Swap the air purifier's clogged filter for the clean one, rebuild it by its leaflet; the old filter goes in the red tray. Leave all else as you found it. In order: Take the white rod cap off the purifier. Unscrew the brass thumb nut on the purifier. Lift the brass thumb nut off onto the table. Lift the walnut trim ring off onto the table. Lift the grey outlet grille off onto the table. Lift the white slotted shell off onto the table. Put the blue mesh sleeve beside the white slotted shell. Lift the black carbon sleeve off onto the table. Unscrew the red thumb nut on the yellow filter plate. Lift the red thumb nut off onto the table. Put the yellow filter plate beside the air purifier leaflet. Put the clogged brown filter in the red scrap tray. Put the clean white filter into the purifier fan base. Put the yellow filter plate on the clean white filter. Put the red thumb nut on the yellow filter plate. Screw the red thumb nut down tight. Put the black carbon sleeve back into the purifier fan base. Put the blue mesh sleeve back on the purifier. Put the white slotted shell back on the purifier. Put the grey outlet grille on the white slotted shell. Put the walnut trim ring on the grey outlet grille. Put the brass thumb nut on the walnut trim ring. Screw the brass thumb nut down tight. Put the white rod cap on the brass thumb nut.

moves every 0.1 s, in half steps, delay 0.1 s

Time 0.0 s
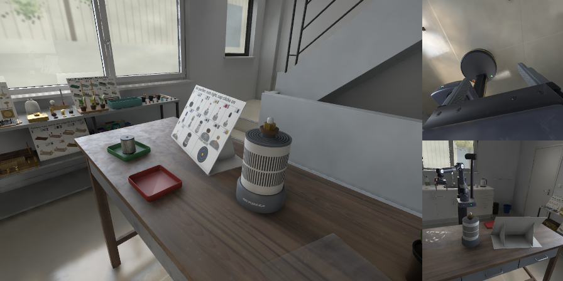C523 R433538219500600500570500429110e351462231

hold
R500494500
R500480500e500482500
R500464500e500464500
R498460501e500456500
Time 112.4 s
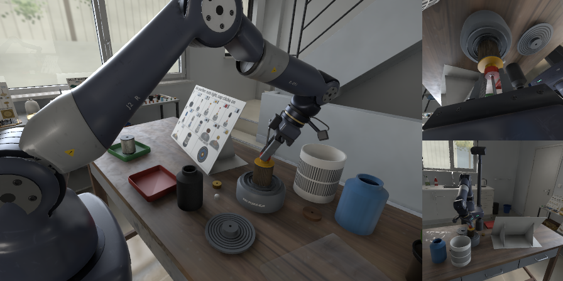C523 R535572387454588507485500401030e492488347

R502496493500412500500
R504496492500410500500
R504496494500410500500
R504496494500410500500
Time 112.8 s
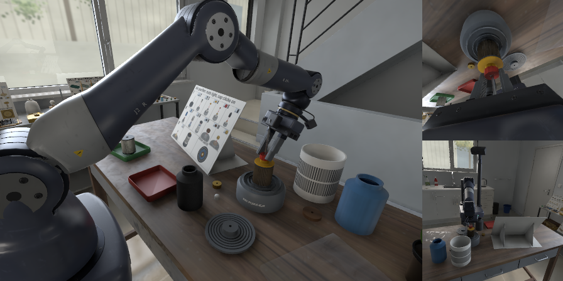C523 R535572386460588476550500414030e491493355

R504496494500410500500
R507496495500410500500
R507496495500410500500
R508496497500412500500
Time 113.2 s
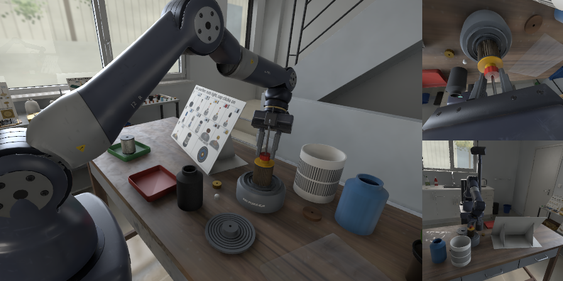C523 R536572385484588456594500465030e484489360

R508496497500410500500
R506496500500410500500
R506496500498410501500
R506496500499410503500
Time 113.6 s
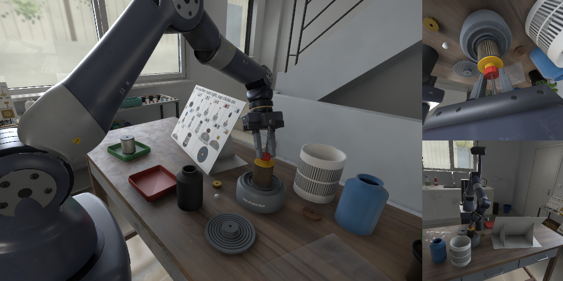C523 R537572385515588456595499530030e474480359

R505498502499412503500
R505498502498410501500
R503498503499410503500
R503498503499412503500
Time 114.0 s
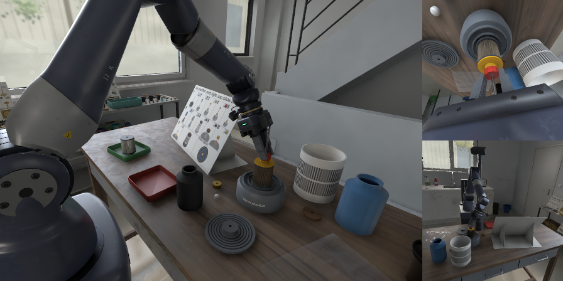C523 R538572386540588475554499584030e466470352

R501498504498410501500
R501500502498414501500
R499500503498430501500
R500500500498450501500
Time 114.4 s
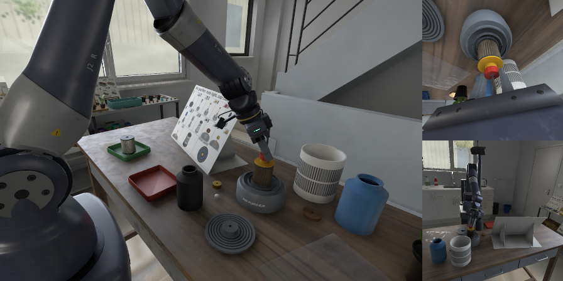C523 R538572387547588505491499600030e462464343

R499500498498474501500
hold
hold
R499500498
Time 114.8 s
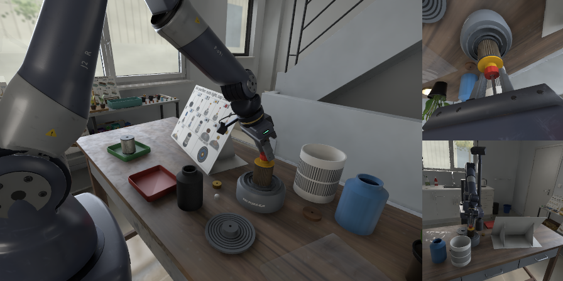C523 R538572387545588516468499595030e462463340

R499500498498500501514
hold
hold
hold
R499498498500504500500
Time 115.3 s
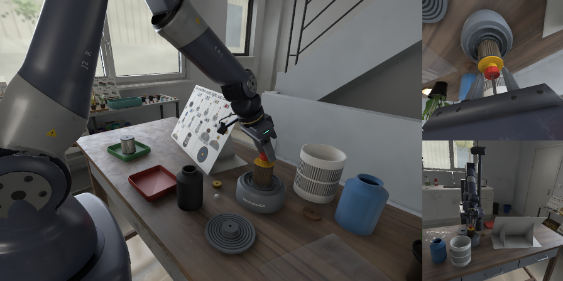C523 R538572387545588515468500595044e462463340

R501498497500524500500
R501498496500550500500
R500498494500574500500
R499498492500590500500
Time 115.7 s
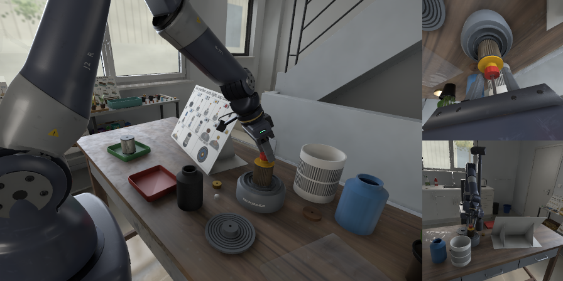C523 R538572387546588507486500599044e462464342

R499498492499602498500
R497498492499612498500
R495498493499616498500
R494500494500618500500
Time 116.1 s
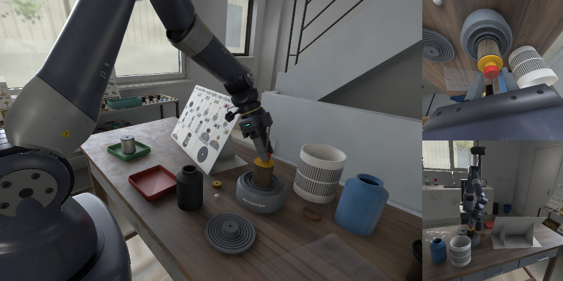C523 R538572386538588473557500582044e466470352

R492500494500618500500
R492500494500620500500
R490498495500620500500
R490498497500616500500
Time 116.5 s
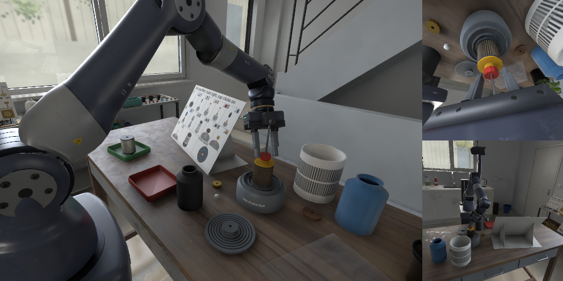C523 R537572385503588453600500507044e478483360

R491498499500616500500
R494500500500618500500
R494500502500618500500
R495500504500618500500
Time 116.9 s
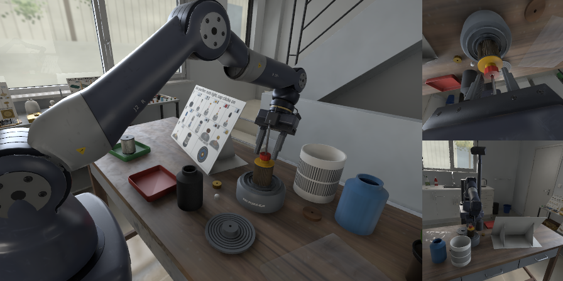C523 R535572386466588468569500428044e489493358

R496500506500618500500
R498498505500616500500
R499498504499616498500
R500498506501616497500
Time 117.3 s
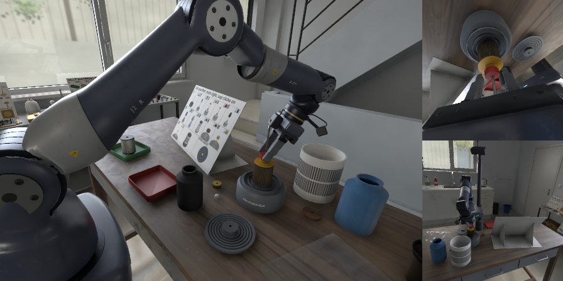C523 R535572387453588506487500401044e492488347

R502498506502616499500
R503498503500616500500
R505500502499616498500
R505498502499618498500
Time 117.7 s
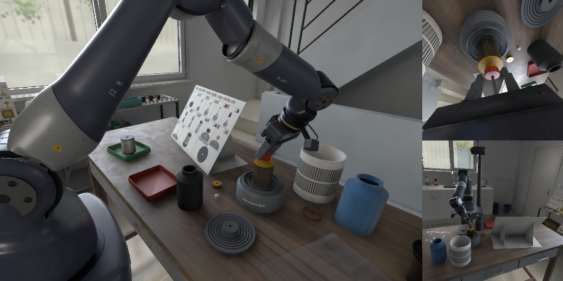C523 R536572388474588539415499447044e484475337

R504498501500612500500
R506498498500604500500
R505500496499596498500
R505498496499578498500
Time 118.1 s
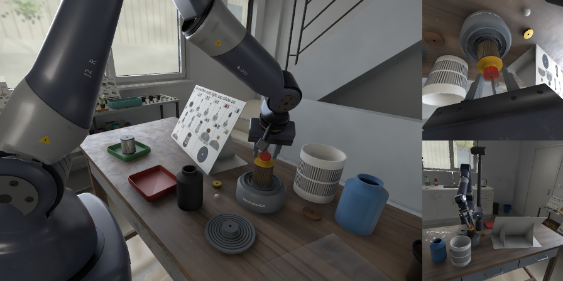C523 R537572388512588545404499528044e471465334

R503498497499558498500
R501498497500530500500
R500498500502510499460
R500498500500502500460
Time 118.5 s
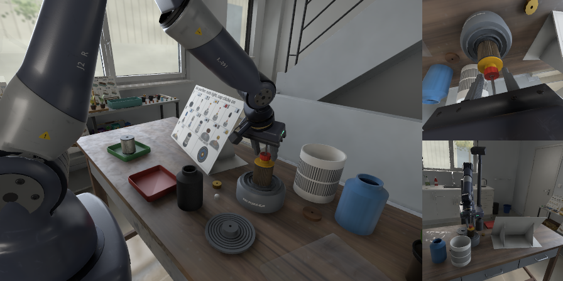C523 R538572388530588536424500565044e465463335

R499500498500498500460
R499500498500498500466
hold
R497500499500500500500
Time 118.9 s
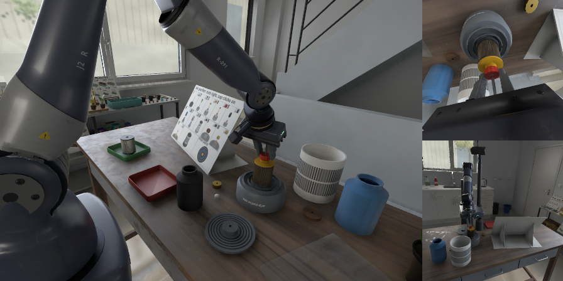C523 R538572388531588536425500566030e465463335

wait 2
R498500501500482500500
R496500501500460500500
R494500502500436500500
R494500500500418500500
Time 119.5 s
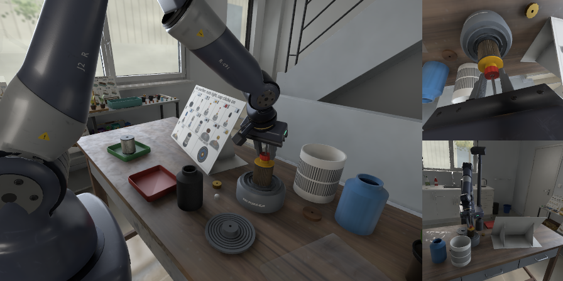C523 R538572388526588540416500554030e467463335

R494500500500412500500
R494500500500410500500
R493498498500410500500
R493498498500410500500
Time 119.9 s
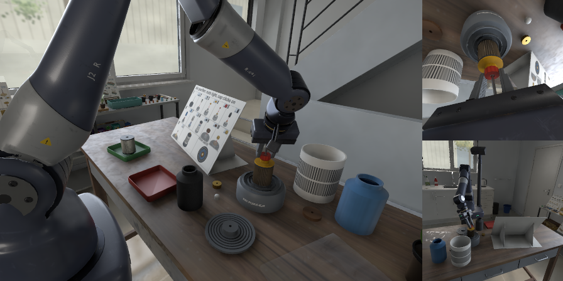C523 R536572389493588546401500485030e479471335

R494498496500412500500
R494498496502410499500
R496498495502410499500
R495498493500410500500
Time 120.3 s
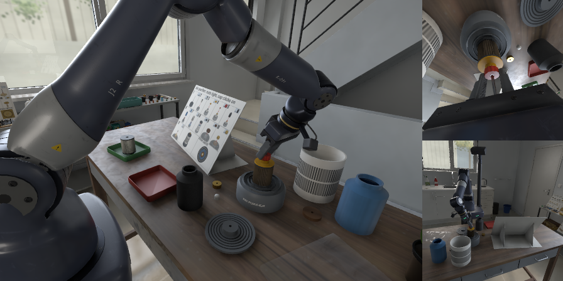C523 R535572388468588534426500432030e486478339

R497498492500412500500
R499498492500412500500
R500498494500410500500
R502496493500410500500
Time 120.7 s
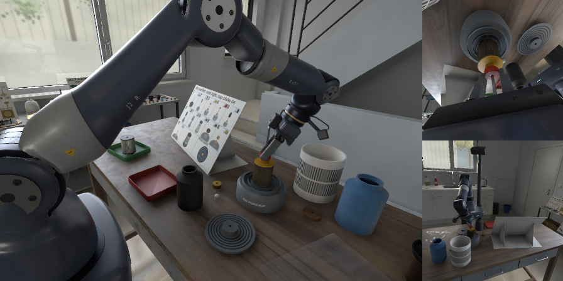C523 R535572387454588507485500401030e492488347

R502496493501412502500
R504496492500412500500
R504496494500412500500
R504496494500410500500
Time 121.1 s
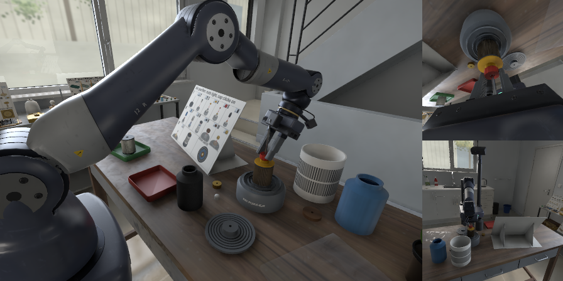C523 R535572386459588476550500413030e491493355

R505496496502410499500
R507496495500410500500
R507496495500410500500
R508496497500410500500
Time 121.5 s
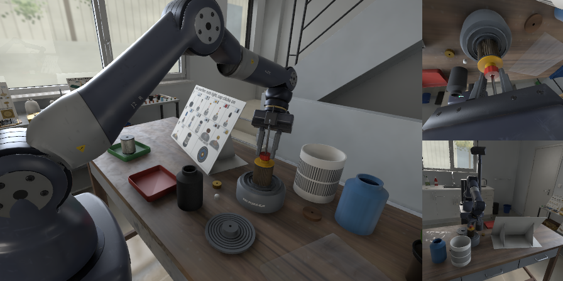C523 R536572385487588454596500472030e482487361

R508498497501410502500
R506498500501412502500
R506498500501410502500
R507498502501410502500
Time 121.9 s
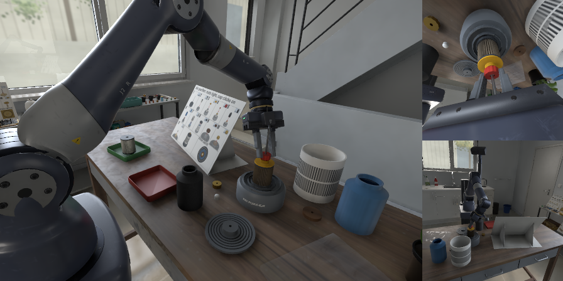C523 R537572385515588455595500531030e474480359

R505498502501410502500
R505498502501410502500
R503498503499410503500
R503498503499410503500
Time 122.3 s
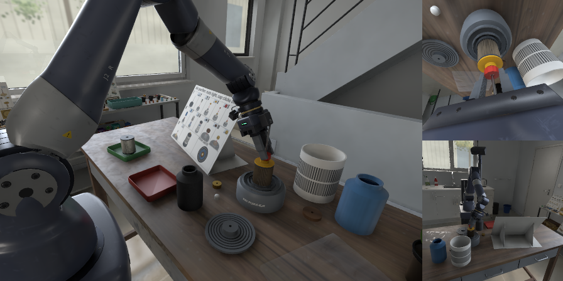C523 R538571386540588475555499584030e466470352

R501500504499410503500
R499500503498416501500
R499500503498430501500
R498500501498448501500
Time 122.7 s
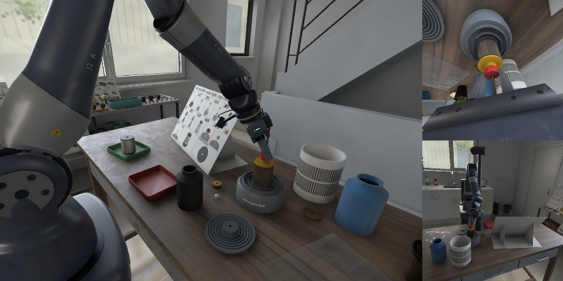C523 R538571387547588505491499600030e462464343

R499500498498474501500
R499500498
hold
R499500498498500501500
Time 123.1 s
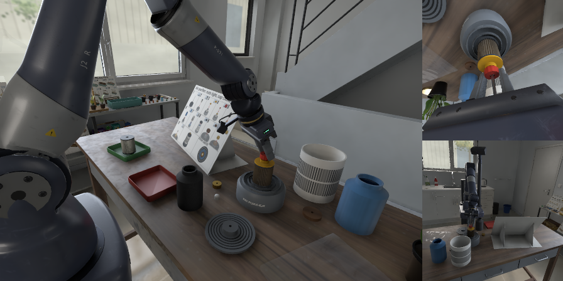C523 R538571387545588516468499595030e462462340

hold
hold
R499500498498500501514
hold
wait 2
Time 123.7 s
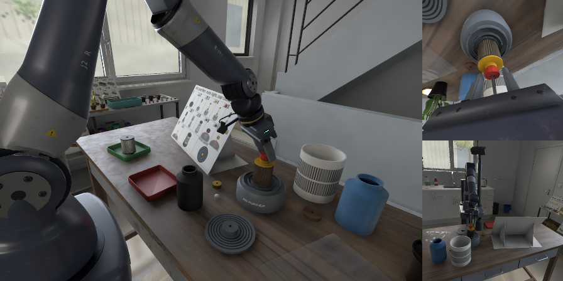C523 R538571387544588516468499595044e462463340

R499498498500504500500
R501498496500524500500
R501498496500548500500
R501498496500572500500
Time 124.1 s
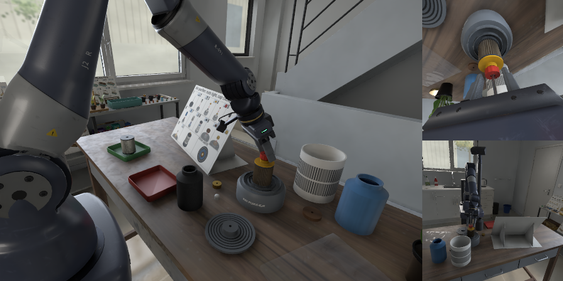C523 R538571387546588510480500598044e462463341

R500498494499588498500
R499500492499602498500
R497498492500612500500
R495498493500614500500
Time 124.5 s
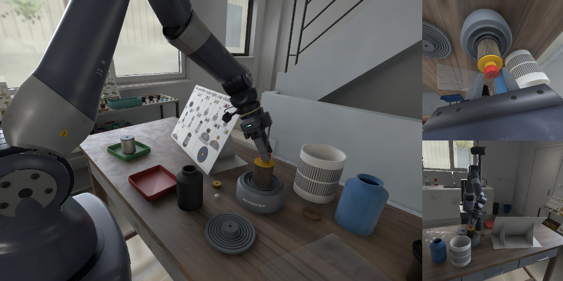C523 R538571386541588478547500588044e464467349

R493500492499616498500
R491500493499616498500
R492498494500616500500
R492498496500614500500
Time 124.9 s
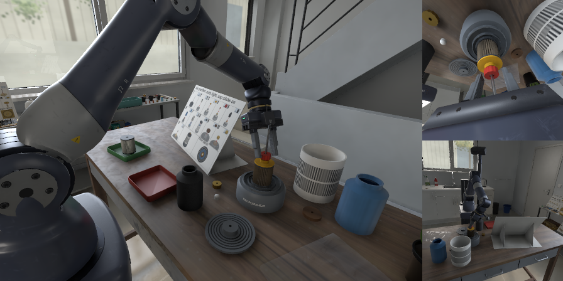C523 R537571385510588454598499521044e474479359

R491500499500614500500
R491500499500616500500
R493500498500616500500
R494500502500614500500
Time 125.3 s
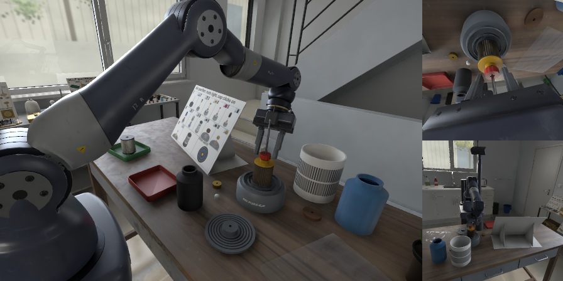C523 R536571385472588462579499439044e486491360

R495498504502616499500
R495498504502614499500
R498498505500616500500
R500500506500616500500
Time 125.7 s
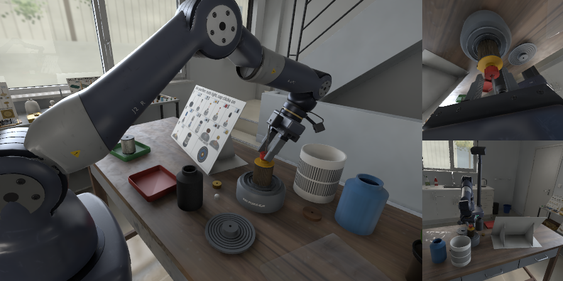C523 R535571387453588498504500400044e492491351

R500500506501616497500
R501498504501616497500
R501498504500614500500
R505498502500614500500
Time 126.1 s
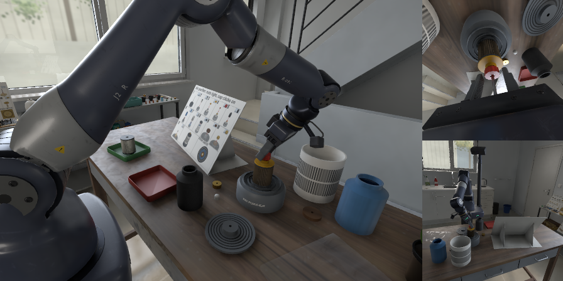C523 R535572388468588535426500433044e487479340

R505498502499616498500
R504498499499600498500
R504498499502576499500
R502498499500546500500
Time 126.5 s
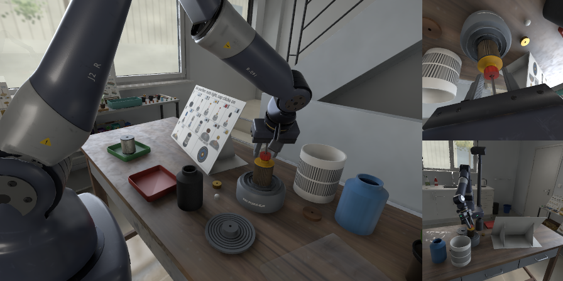C523 R537571388502588547400500505044e475468334

R499498498500520500460
R499498498499504498460
R499500498499500498460
R500500500500498500465
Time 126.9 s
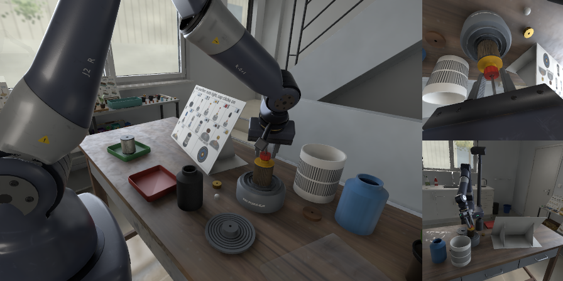C523 R537571388510588546402500520032e471466334

hold
hold
R497500499500480500500
R496500499500458500500
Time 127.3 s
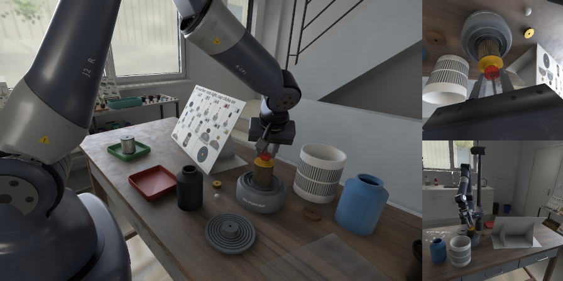C523 R537571388508588546402500518031e472466334

R494500500500434500500
R493500498500414500500
R493498498500406500500
R494498496500404500500
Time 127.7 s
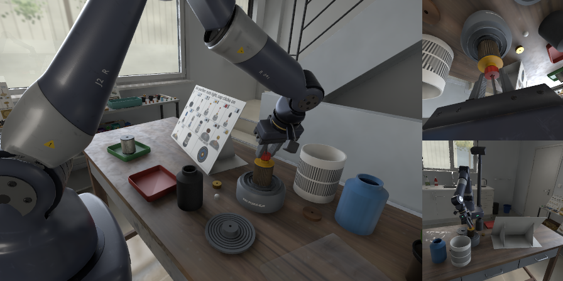C523 R536571388484588544406500465031e479471335

R494498496501406502500
R496498495501408502500
R495498493500404500500
R497498492500406500500
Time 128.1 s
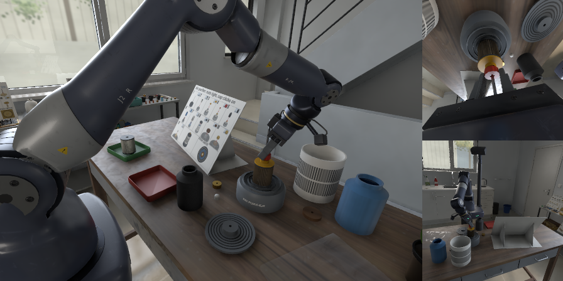C523 R535571388459588522452500412031e489481341

R497498492501404502500
R500498494500406500500
R502498493500406500500
R502498493500406500500
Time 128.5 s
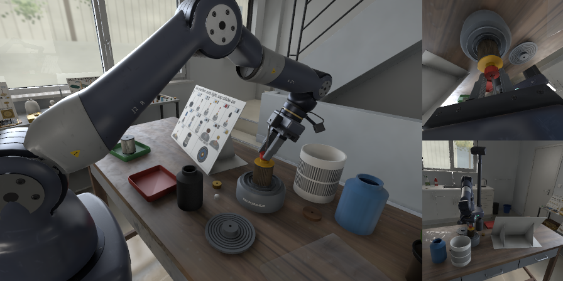C523 R535571386454588489522500402031e492491351

R504498492500406500500
R504498494501404502500
R504498494500406500500
R507498495500406500500
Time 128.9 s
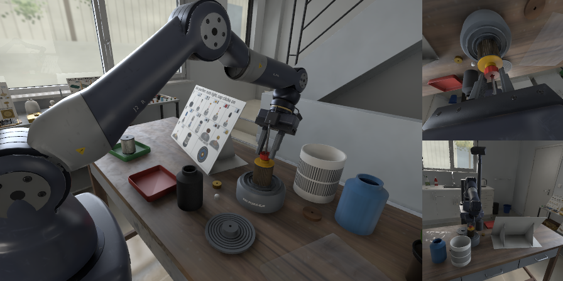C523 R535571385472588462581500441031e488492358

R507498495501406502500
R506498498501408502500
R506498498500408500500
R506498500502408499500
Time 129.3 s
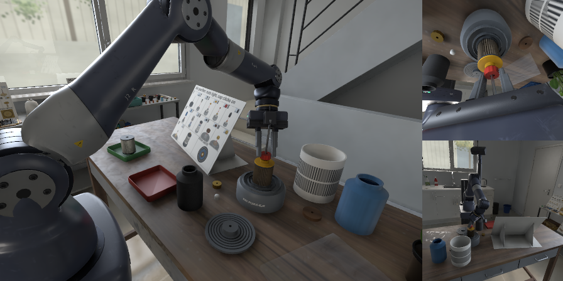C523 R537571385503588453600500507031e479485361

R504498501500424500500
R504496499500446500500
R502494499500472500500
R501490497
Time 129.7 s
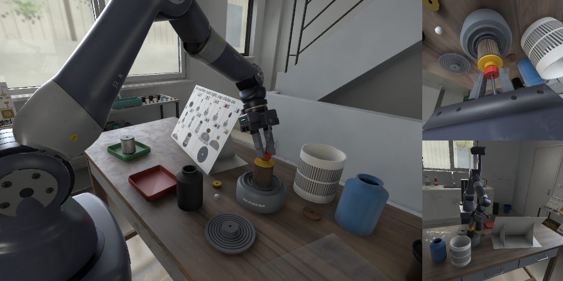C523 R537571385526588460584500555031e471476357

R499492498
hold
hold
hold
R499488498
